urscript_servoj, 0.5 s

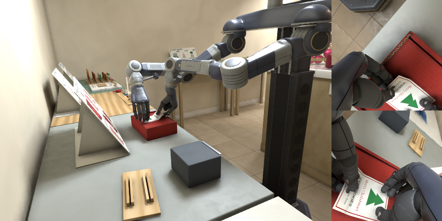R joints 16 66 -38 37 70 -88 -77, 629 -145 74, 0 0 -100, 11 99 0, 26, tips 15 26 124, 21 67 126, 4 67 126, -12 68 122, -28 70 109. L joints -18 73 -72 50 55 -83 -122, 557 -149 75, 76 -13 -63, 63 -7 77, 0, tips 15 -41 124, 23 -53 124, 6 -52 125, -10 -43 56, -22 -41 51. Torso joints 567. Base. Camera 892 770 397, -35 -89 -30, -92 39 -6
servoj([0.2835, 1.1588, -0.6559, 0.6430, 1.2257, -1.5414, -1.3419]) # right
rq_move(186) # right
set_thumb([0.015, 0.026, 0.124]) # right
set_index([0.021, 0.067, 0.126]) # right
set_middle([0.004, 0.067, 0.126]) # right
set_ring([-0.012, 0.068, 0.122]) # right
set_little([-0.028, 0.070, 0.109]) # right
servoj([-0.3215, 1.2774, -1.2534, 0.8772, 0.9569, -1.4545, -2.1337]) # left
rq_move(255) # left
set_thumb([0.015, -0.041, 0.124]) # left
set_index([0.023, -0.053, 0.124]) # left
set_middle([0.006, -0.052, 0.125]) # left
set_ring([-0.010, -0.043, 0.056]) # left
set_little([-0.022, -0.041, 0.051]) # left
set_torso([0.567])
set_base([0.000, 0.000, 0.0000])

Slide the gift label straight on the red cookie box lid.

servoj([0.2755, 1.1518, -0.6540, 0.6116, 1.2231, -1.5223, -1.3689]) # right
rq_move(185) # right
set_thumb([0.015, 0.026, 0.125]) # right
set_little([-0.028, 0.071, 0.109]) # right
servoj([-0.3233, 1.2787, -1.2519, 0.8677, 0.9592, -1.4523, -2.1404]) # left
set_thumb([0.016, -0.053, 0.120]) # left
set_index([0.022, -0.048, 0.123]) # left
set_middle([0.006, -0.047, 0.123]) # left
set_little([-0.021, -0.041, 0.052]) # left
set_base([0.000, 0.000, 0.0003])
